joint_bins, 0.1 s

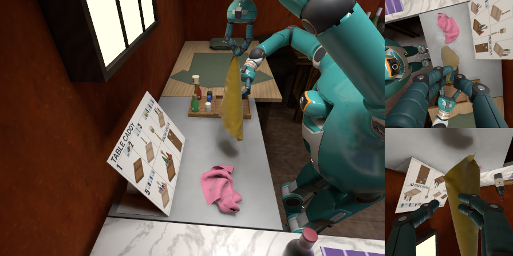R joints 36 91 -27 134 98 -23 -102, 423 -154 227, 45 76 -47, -86 52 1, 34, tips 0 -27 145, 12 25 146, -12 25 146. L joints 148 28 -94 59 -48 107 46, 428 -33 459, 2 13 -99, 97 -25 -1, 0, tips 0 6 146, 12 -1 146, -12 -4 148. Torso joints 463. Base. Camera 484 718 711, 11 -78 -61, -99 -11 -4

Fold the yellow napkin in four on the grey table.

128 128 128 128 128 128 128 70 128 128 128 128 128 128 128 128 128 128 128 128 128 128 128 128 0 128 128 128 128 128 128 128 128 128 128 128 128 128
